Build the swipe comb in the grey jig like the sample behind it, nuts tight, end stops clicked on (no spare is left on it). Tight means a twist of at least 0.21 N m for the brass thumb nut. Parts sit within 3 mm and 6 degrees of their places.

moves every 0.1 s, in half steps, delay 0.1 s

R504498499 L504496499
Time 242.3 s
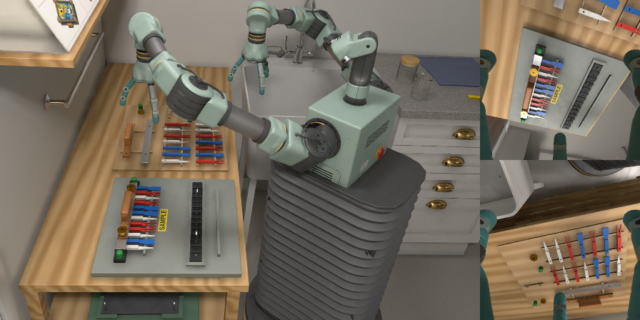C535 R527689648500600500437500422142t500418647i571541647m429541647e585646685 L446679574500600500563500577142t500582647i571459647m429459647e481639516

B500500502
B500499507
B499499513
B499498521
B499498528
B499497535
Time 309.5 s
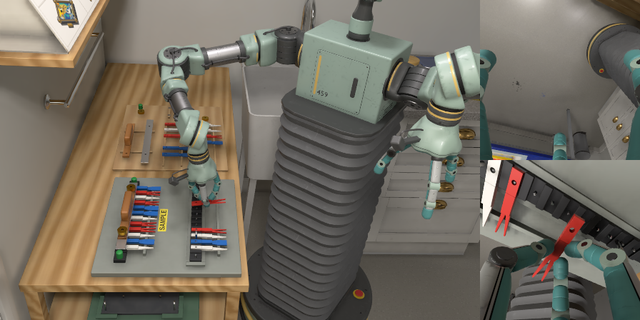C535 R493733529518598502495499600014t500484647i511508646m488508646e463653595 L598639438500600500420500560142t500582647i571459647m429459647e655599476

R503536443
R502528473
hold
hold
hold
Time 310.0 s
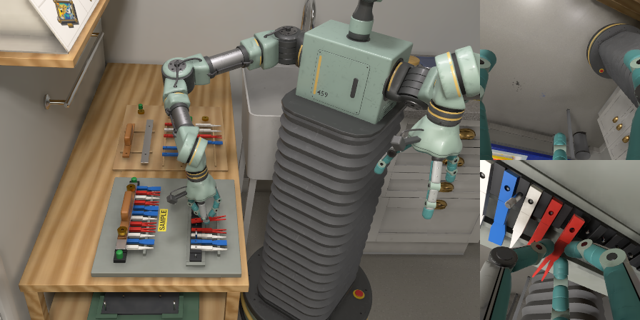C535 R494738519519598501495500600014t500484647i511508646m488508646e468658584 L598639438500600500420500560142t500582647i571459647m429459647e655599476

R500500502500500500500
hold
Ri497495498m503496498
hold
R501498504496500499500i496496498m504497498
R503500504491500497500
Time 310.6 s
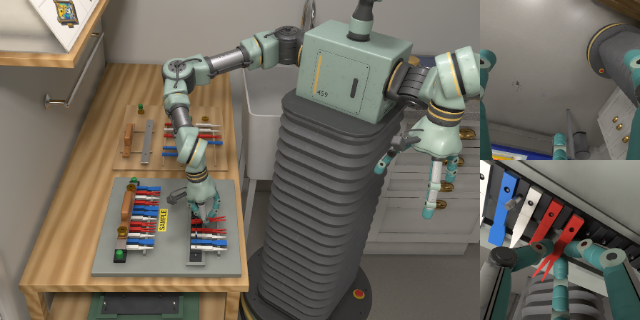C535 R494739519519598501495500600013t500484647i511508646m488508646e468658584 L598639438500600500420500560142t500582647i571459647m429459647e655599476

R500504502
R500506502
R500506502
R500506502
R500506502
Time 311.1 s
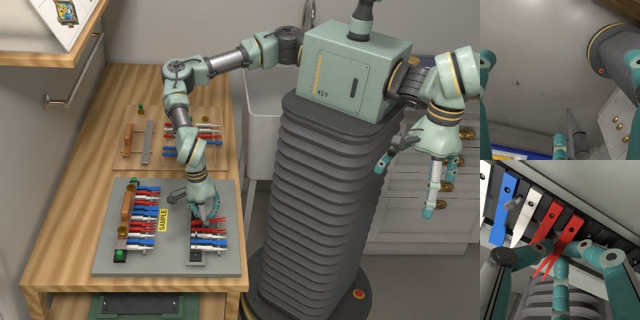C535 R494740519520598497495504600013t500484647i511508646m489508646e467659586 L598639438500600500420500560142t500582647i571459647m429459647e655599476

R500506502i497496498m502496498
hold
hold
hold
hold
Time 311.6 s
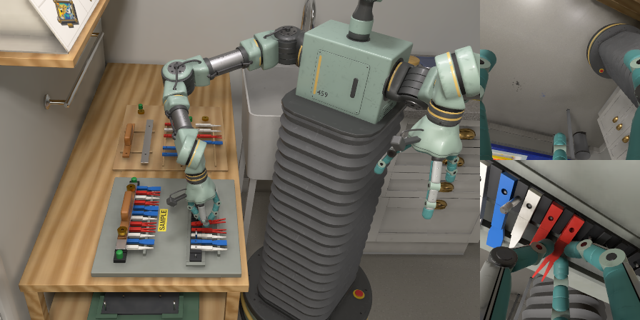C535 R494741519520598497496504600013t500484647i511508646m489508646e467660586 L598639438500600500420500560142t500582647i571459647m429459647e655599476

Rt500503499i498498499m501498499
Rt500501500i500500501m501500500
Rt500498500i501501500m499501500
Rt500497500i503501500m497501500
Rt500496500i504502500m496502500
Rt500497500i503501500m497501500
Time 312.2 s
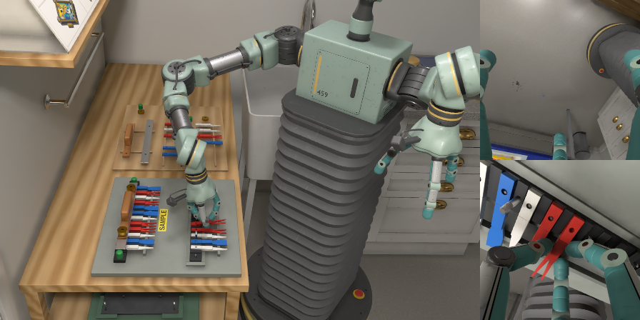C535 R494741519520598497496504600017t500481647i512509646m487509646e467660586 L598639438500600500420500560142t500582647i571459647m429459647e655599476

Ri502501500
Rt500498500i502501500
R501486506i502501500
R500468512t500498500
R500454535i502501500
R498452565t500501500i502500501m499500501
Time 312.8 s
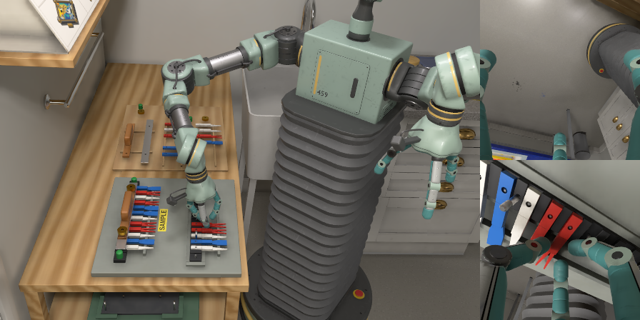C535 R494740519520598497495504600023t500478647i515511646m485510646e467660587 L598639438500600500420500560142t500582647i571459647m429459647e655599476

R496462602500500502500m498500501
R495476629501500504500
R496486638501500506500
R495492631501500506500m499500500
R498494610
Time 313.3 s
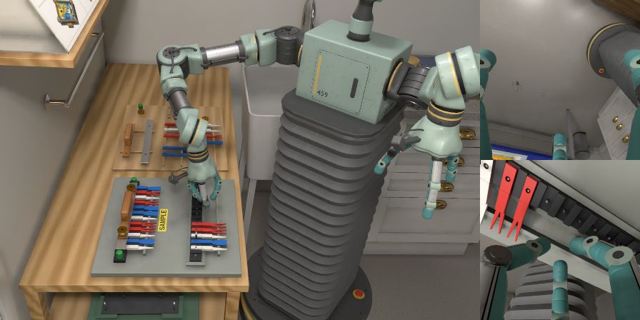C535 R493733536518598497496504600024t500479647i517511647m483510647e462655603 L598639438500600500420500560142t500582647i571459647m429459647e655599476

R497496584501498504500
R500498573
R499498579501498504500i501499500
R498500602503500504500
R496502626503500506500
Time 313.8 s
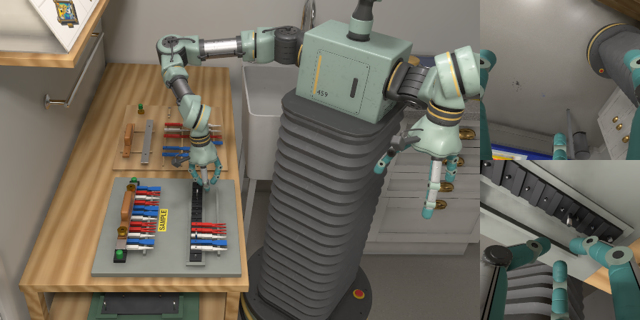C535 R492733554515599497495503600025t500479647i517511647m483510647e460653619 L598639438500600500420500560142t500582647i571459647m429459647e655599476

R495502645501500506500
R495504653501498506500
R495504657501498506500
R495506657501498506500
R495506657501500508500
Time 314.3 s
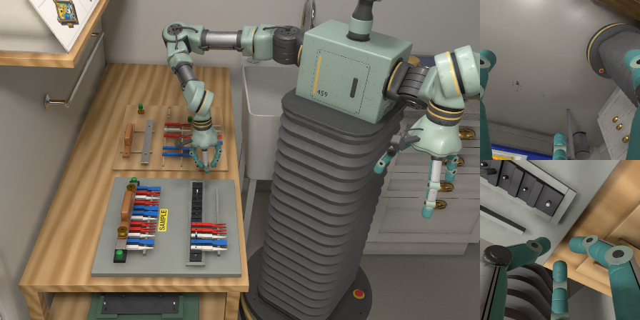C535 R491734580512599498494503600025t500479647i518510647m483510647e463651643 L598638438500600500420500560142t500582647i571459647m429459647e655599476

R497506658501500508500
R497504656501500508500
R497504658503498506500
R495504659503498506500e600458632
R495506657501498508500e609454624
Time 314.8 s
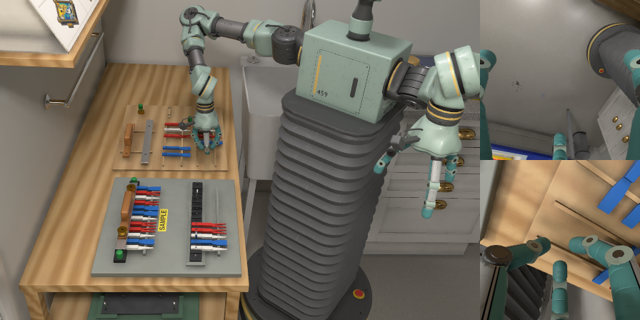C535 R490735609507600499494502600025t500479647i518510647m483510647e476645672 L598638438500600500420500560142t500582647i571459647m429459647e655599476

R495506657501500508500e615452611
R497504656501500508500e619450598
R497506655501500506500
R498508648503498506500
R496512626501498506500
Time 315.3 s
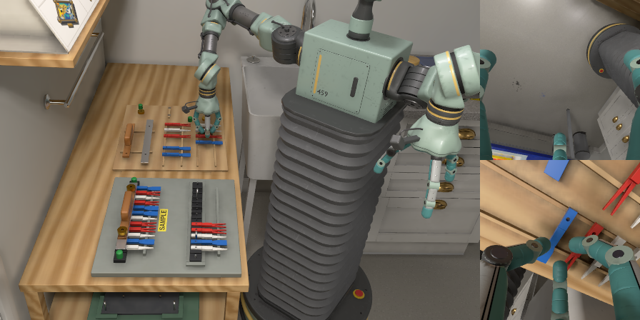C535 R488737639503600500493501600025t500479647i518510647m483510647e498635694 L598638438500600500420500560142t500582647i571459647m429459647e655599476

R497520596
R498520561
hold
hold
hold
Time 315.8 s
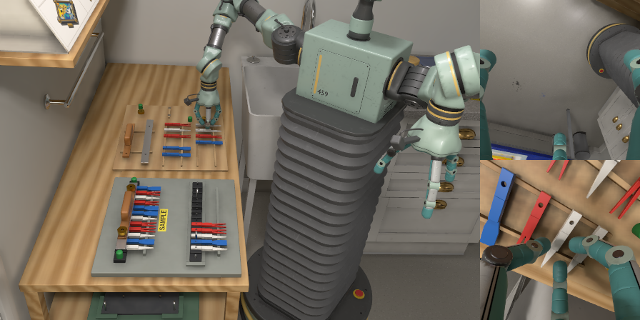C535 R488740657501600500492500600025t500479647i518510647m483510647e509630700 L598639438500600500420500560142t500582647i571459647m429459647e655599476

hold
hold
R502512500
R502524500500500502500
R502530498
R502526500
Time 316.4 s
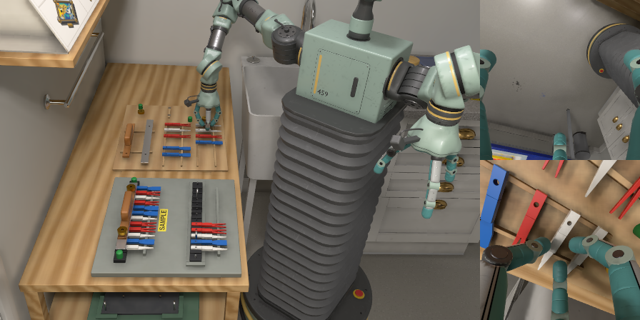C535 R488743657500600500492500600025t500479647i518510647m483510647e508631700 L598639438500600500420500560142t500582647i571459647m429459647e655599476

R500518500
R500512502
hold
hold
hold
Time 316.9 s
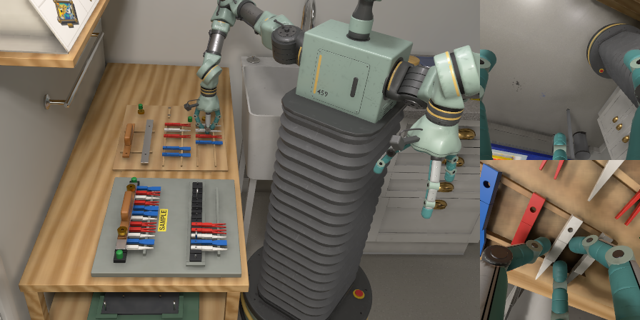C535 R488746657500600500492500600025t500479647i518510647m483510646e506634699 L598639438500600500420500560142t500582647i571459647m429459647e655599476

hold
Rt500506500i495498500m504498500
hold
Rt500506500i495497500m504498500
Rt500502499i498499499m501499499
Rt500505497i495496497m505496497
Ri494496497
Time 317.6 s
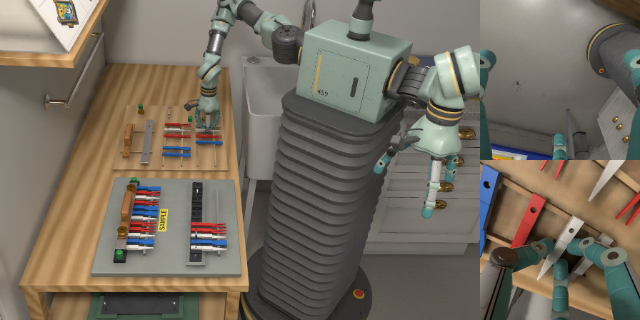C535 R488746657500600500492500600017t500484648i514509647m486509647e506634699 L598639438500600500420500560142t500582647i571459647m429459647e655599476

Rt500506498
Rt500506498i498496498
Ri497496498m503497499
hold
hold
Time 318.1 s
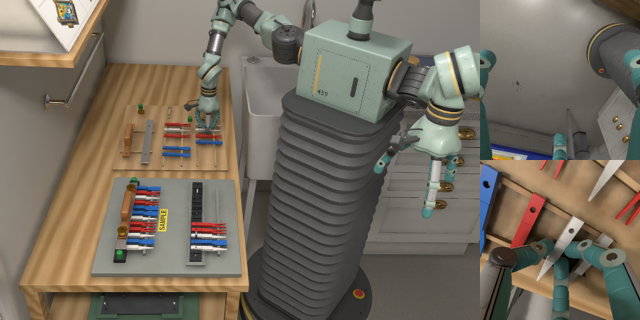C535 R488746657500600500492500600013t500484647i510508645m489508645e506634699 L598639438500600500420500560142t500582647i571459647m429459647e655599476

R503478493e509494505
R503460483
R504450453500502498500
R506454422
R506466388501502496500i499497499m501496499
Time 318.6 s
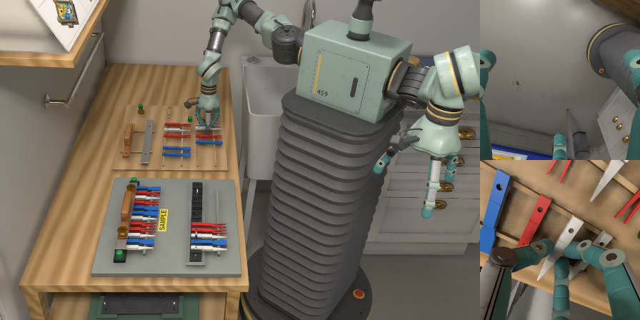C535 R488742655500600500492500600012t500484647i510508645m490508645e507632699 L598638438500600500420500560142t500582647i571459647m429459647e655599476

R506474365501500494500
R507480355501500494500
R508482351501500494500
R510484350499500494500
R510482348499502494500
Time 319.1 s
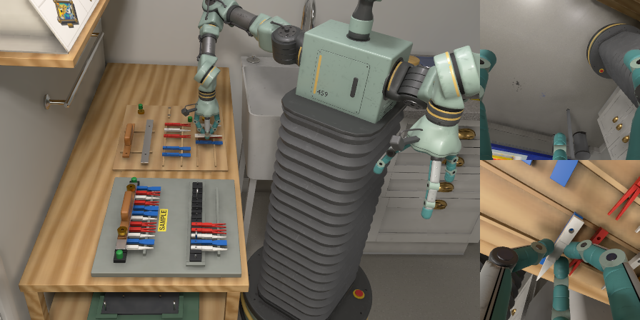C535 R488737631503600501493499600012t500484647i510508645m490508645e491638688 L598639438500600500420500560142t500582647i571459647m429459647e655599476

R510482348499502494500
R510482348499502494500
R510484348501500494500e410530346
R510484348501500494500
R508482349501500494500
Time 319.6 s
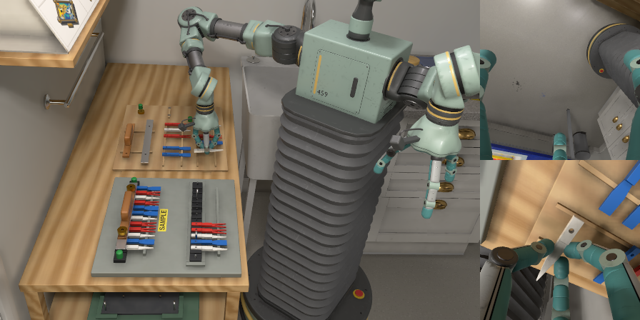C535 R490735602508600501494500600012t500484647i510508645m490508645e471647664 L598638438500600500420500560142t500582647i571459647m429459647e655599476

R508482349499500494500
R510482348499500494500
R510484350499500494500
R509488355499502494500
R508490363499502494500
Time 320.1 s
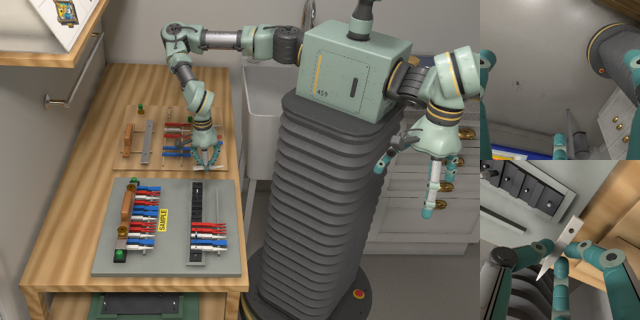C535 R491732573512599502494499600012t500484647i510508645m490508645e461650635 L598639438500600500420500560142t500582647i571459647m429459647e655599476

R508492385
R508494410499500496500
R505496428
R503498433499500496500e507500428
R503502418
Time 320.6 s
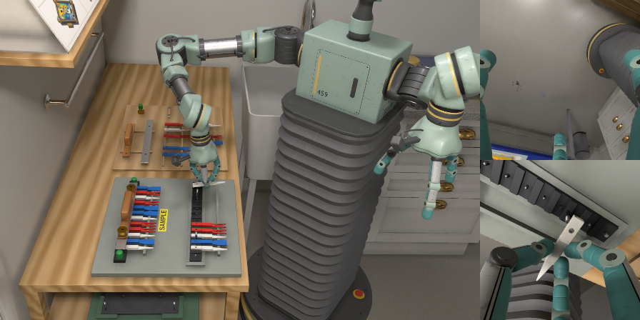C535 R492731551515599502494499600012t500484647i510508645m490508645e460652614 L598639438500600500420500560142t500582647i571459647m429459647e655599476

R506506398499500496500
R505516384499500496500
R507526383499502496500
R506536410499502496500
R505540442
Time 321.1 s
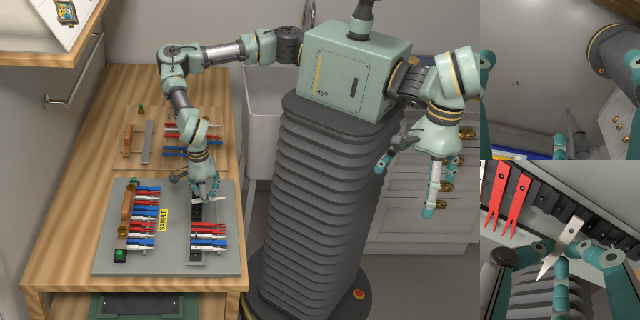C535 R493733533518598502494499600012t500484647i510508645m490508645e463653596 L598639438500600500420500560142t500582647i571459647m429459647e655599476

R502532473
hold
R500506500
hold
hold
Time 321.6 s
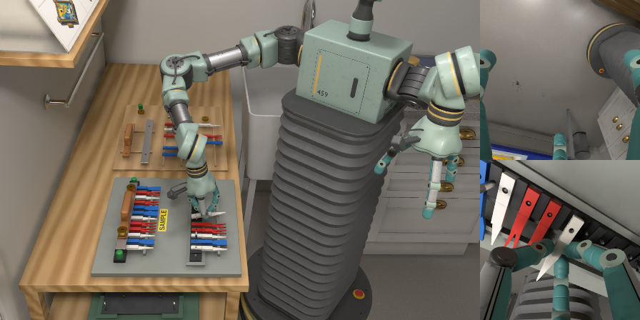C535 R493739525519598502495499600012t500484647i510508645m490508645e466657589 L598639438500600500420500560142t500582647i571459647m429459647e656599476

hold
R502498502490500502500
R502500502484502501500
R502502502482502501500
R503504504
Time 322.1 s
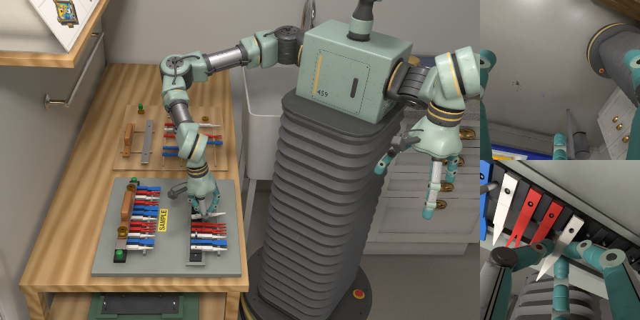C535 R493739525518598498495502600012t500484647i510508645m490508645e465658591 L598639438500600500420500560142t500582647i571459647m429459647e655599476

R502504502
R500506502
R500506502
R500506502
hold
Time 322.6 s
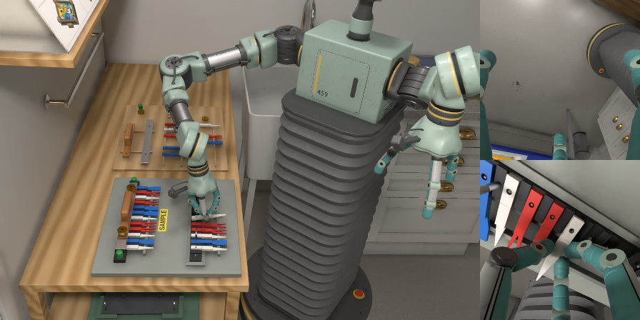C535 R494741525518598493496508600012t500484647i510508645m490508645e465660593 L598639438500600500420500560142t500582647i571459647m429459647e655599476

hold
hold
hold
Rt500503498i499498499m501499499
Rt500501500i499500500m500499500
Rt500499500i501501500m499501500
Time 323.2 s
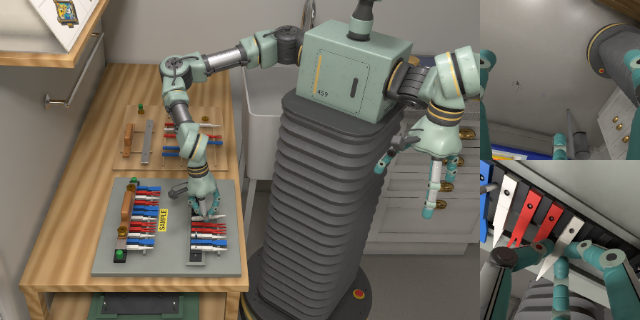C535 R493741525518598493496508600012t500484647i510508645m490508645e465660593 L598639438500600500420500560142t500582647i571459647m429459647e655599476

Rt500497500i503501500m497501500
Rt500496500i504502500m496502500
Rt500496500i504502500
Rt500496500
Ri502500500
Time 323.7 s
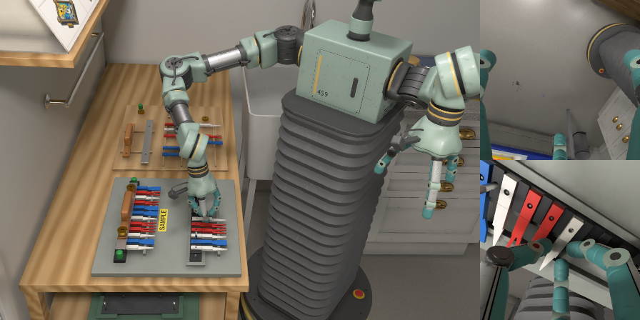C535 R494741525518598493496508600019t500481647i513510645m486510645e465660593 L598639438500600500420500560142t500582647i571459647m429459647e655599476

R499488504t500496501
R497468509
R493454521
R490452538500500502500t500499500i501500501m499500500
R486462549t500502499i502500501m498500500
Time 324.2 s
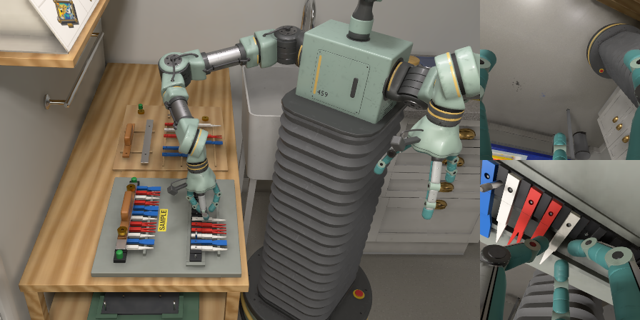C535 R493737526518598493496508600023t500477647i514510645m486510646e464658594 L598639438500600500420500560142t500582647i571459647m429459647e655599476

R482476554503500504500i502500501m497500501
R479486560503500504500i502500501
R474492575503500506500t500501500
R468494588
R467494595501498506500i501500500
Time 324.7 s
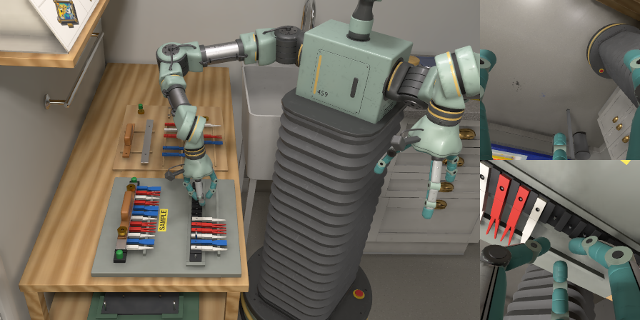C535 R489733537515599494496507600025t500479647i517510647m483510646e461654604 L598639438500600500420500560142t500582647i571459647m429459647e655599476

R469496586
R477496571501498504500
R480498564503498504500
R477498569503500504500
R468500588503500506500
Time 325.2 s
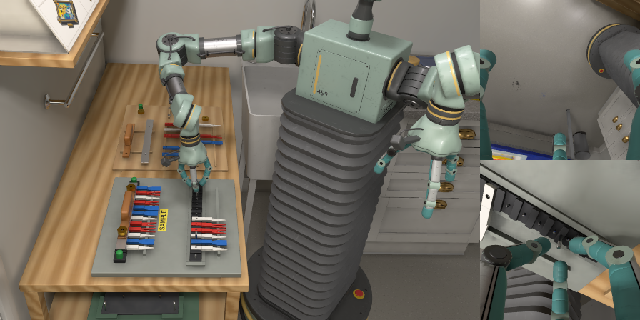C535 R483733552513599495495506600025t500479647i518510647m483510646e460652619 L598638438500600500420500560142t500582647i571459647m429459647e655599476

R459502610503500508500
R454506627503498508500
R451508638504498510500
R452510642503498508500
R450510642504498510500
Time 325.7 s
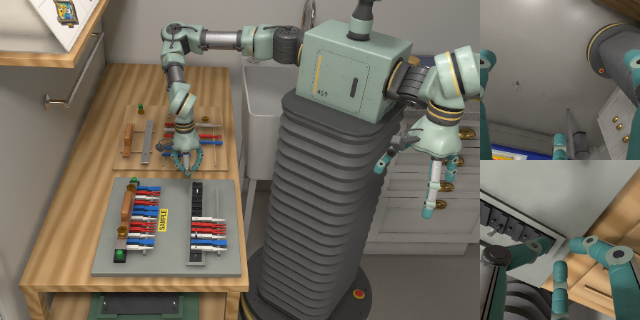C535 R475734573508600497494504600025t500479647i518510647m483510646e461650638 L598638438500600500420500560142t500582647i571459647m429459647e655599476

R450510642504498510500
R450512642504498510500
R451512638504498510500
R454514631503498508500
R461516610
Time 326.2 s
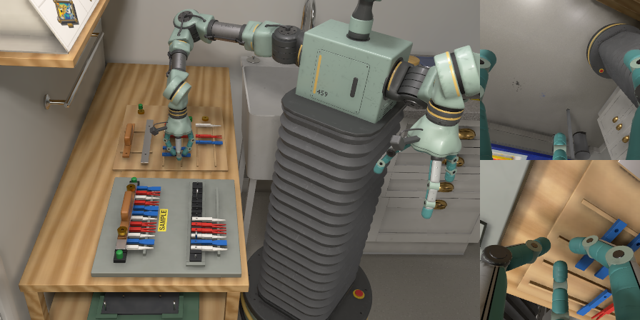C535 R465737599502600499493502600025t500479647i518510647m483510646e470647661 L598638438500600500420500560142t500582647i571459647m429459647e655599476

R473522581503500504500
R484522551
hold
R498508512
R501502504500500502500
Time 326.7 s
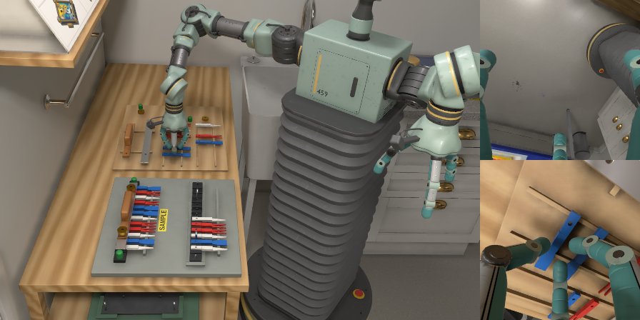C535 R461741613500600500492500600025t500479647i518510647m483510646e475645671 L598638438500600500420500560142t500582647i571459647m429459647e655599476

hold
hold
hold
R504506501
R506518501
R506524501
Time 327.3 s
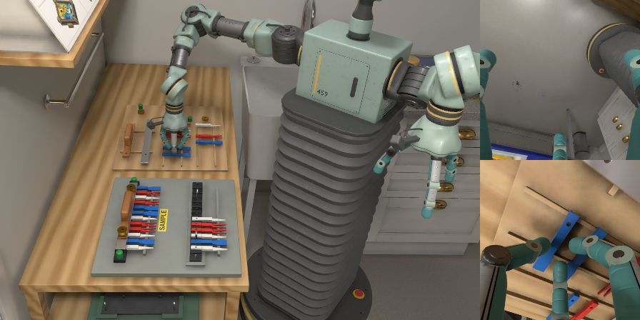C535 R460741613500600500492500600025t500479647i518510647m483510646e475645671 L598638438500600500420500560142t500582647i571459647m429459647e655599476

R504524499
R502516500
R502510500
hold
hold
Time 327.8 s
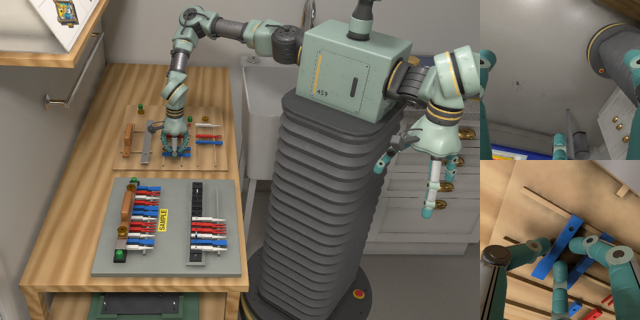C535 R461746613500600500492500600025t500479647i518510647m483510646e474646669 L598639438500600500420500560142t500582647i571459647m429459647e655599476

R502500502
hold
Rt500505500i496497500m504497500
hold
Rt500505500i496498500m504497500
Rt500500499i495497500m504497500
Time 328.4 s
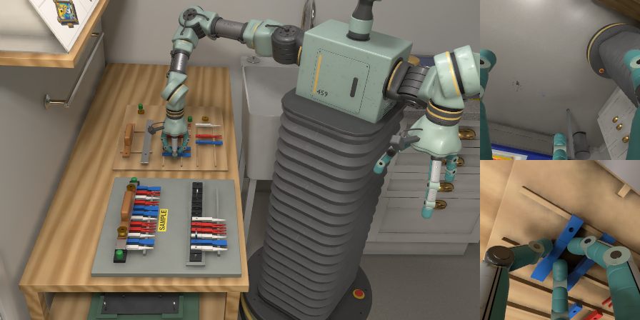C535 R461746613500600500492500600019t500482647i515509647m485509647e474646669 L598638438500600500420500560142t500582647i571459647m429459647e655599476

Rt500503498i497498498m503498498
Rt500506498i495496497m505497497
Rt500506498i497497497
Rt500506498m502497499
Rt500505498m501496499
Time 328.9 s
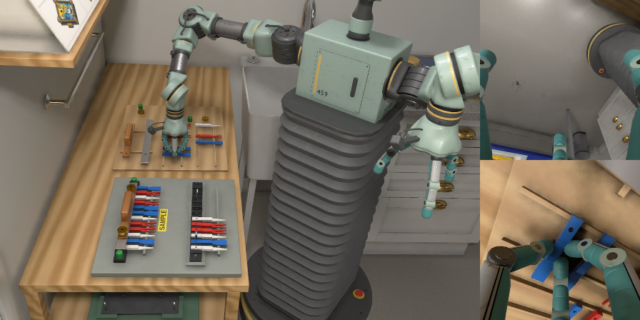C535 R461746613500600500492500600013t500483647i512508646m489508646e474646669 L598638438500600500420500560142t500582647i571459647m429459647e655599476

Ri499497499
hold
hold
R505476493
R509456482
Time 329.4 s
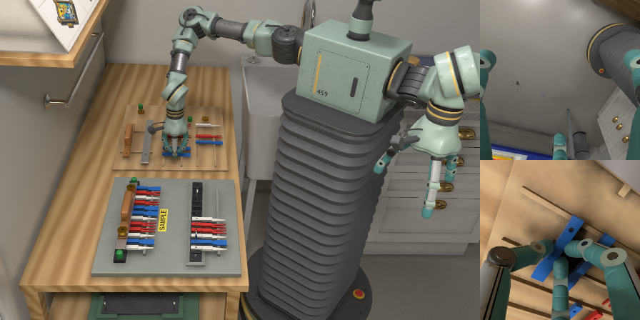C535 R461746613500600500492500600014t500483647i512508646m489508646e474646669 L598638438500600500420500560142t500582647i571459647m429459647e655599476

R521444452500500498500
R534446422501502496500
R545456391501502492500i500496500m500496499
R552464372500502490500e447514397
R556468361500502490500i496497498m503497498e444508379
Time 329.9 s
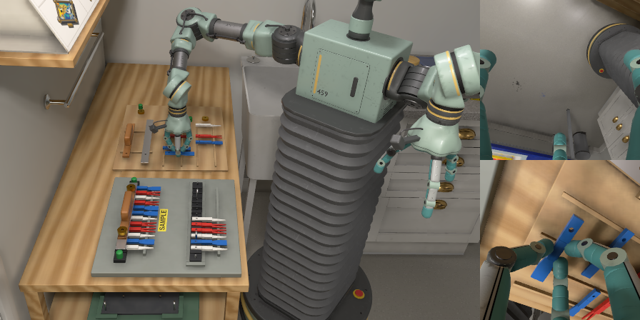C535 R466738601502600500493500600014t500483647i512507646m488507646e472646665 L598638438500600500420500560142t500582647i571459647m429459647e655599476

R558470357500500490500e448510365
R558470357501500492500e454510355
R560472359500500490500e462508356
R560474359500502490500
R558478361500502490500
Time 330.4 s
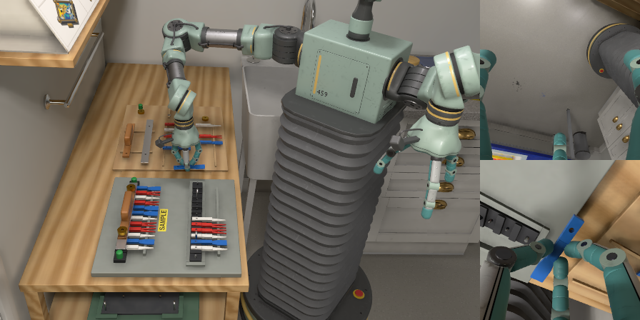C535 R476733574509600501493500600013t500483647i511508646m489508645e462648641 L598639438500600500420500560142t500582647i571459647m429459647e655599476

R552484374501502492500
R545488391499502492500
R537492415
R530496434499500496500
R530498434499500496500
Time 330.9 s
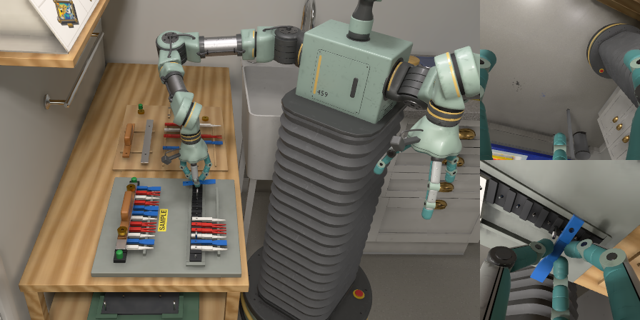C535 R485730552514599501494500600013t500483647i511508646m489508645e460650618 L598639438500600500420500560142t500582647i571459647m429459647e655599476

R532500426499500494500
R533504418
R534508420499500494500
R528514433499500496500i498497499
R522522448
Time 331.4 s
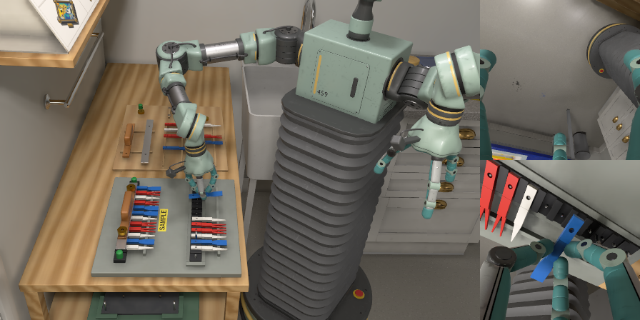C535 R491731537517599501494500600013t500483647i511508646m489508645e461652603 L598639438500600500420500560142t500582647i571459647m429459647e655599476

R517532465500500498500
R511538478
R506532489
hold
hold
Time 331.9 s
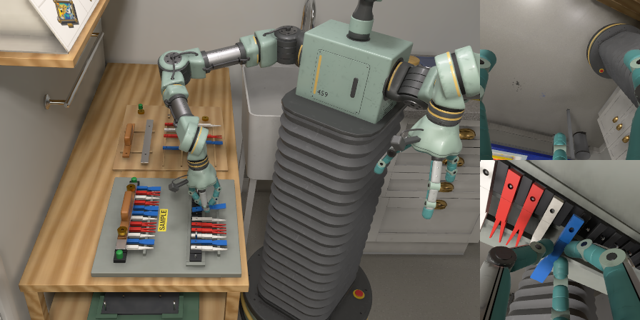C535 R493738531518598501494500600013t500483647i511508646m489508645e464657595 L598639438500600500420500560142t500582647i571459647m429459647e655599476

hold
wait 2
R500500502494502501500
R501504504490504502500
R501506504i498496498
R501506504
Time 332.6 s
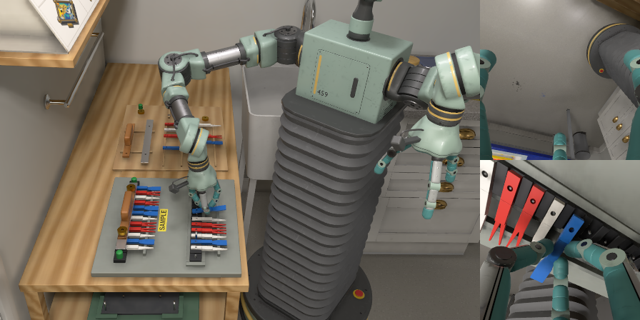C535 R494739530518598499495502600013t500483647i511508646m489508645e464658596 L598639438500600500420500560142t500582647i571459647m429459647e655599476

R500506502496500501500
R500506502i497498498
R500506502
R500506502
hold
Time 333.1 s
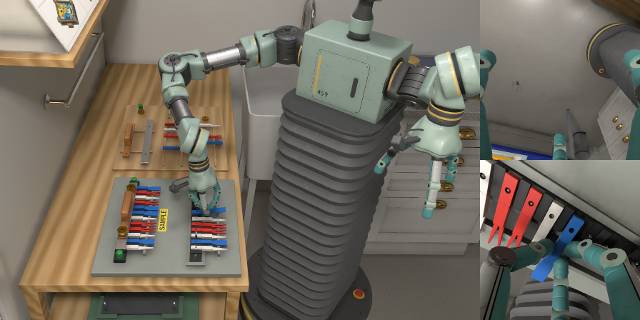C535 R493740531518598496496505600013t500483647i510508645m489508645e464659597 L598639438500600500420500560142t500582647i571459647m429459647e655599476

hold
hold
Ri499497499
hold
hold
